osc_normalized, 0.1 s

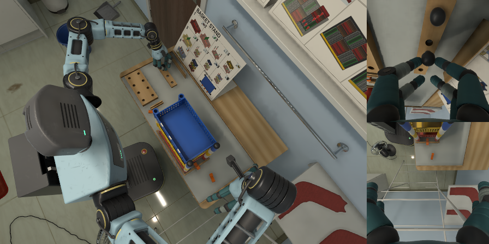R 437 -309 450, 0 0 -100, 98 17 0, 112, tips 19 -86 119, 19 86 119, -19 87 118, -19 -86 119. L 466 391 81, 15 -34 -93, 91 40 0, 19, tips 19 18 130, 19 -17 130, -19 -13 129, -19 12 129. Base. Camera 271 -231 1066, 16 27 -95, 92 -39 4

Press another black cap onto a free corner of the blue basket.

[0.000, 0.000, 0.000, 0.000, 0.000, 0.000, -1.00, 0.000, 0.000, 0.000, 0.000, 0.000, 0.000, 0.000, 0.000, 0.000, 0.000, 0.000, 0.000, -0.003, -0.067, 0.128, -0.006, -0.005, -0.037, 0.94, 0.000, -0.009, -0.006, 0.000, 0.012, -0.005, 0.000, 0.012, -0.007, 0.000, -0.012, -0.008, 0.000, 0.000, 0.000]
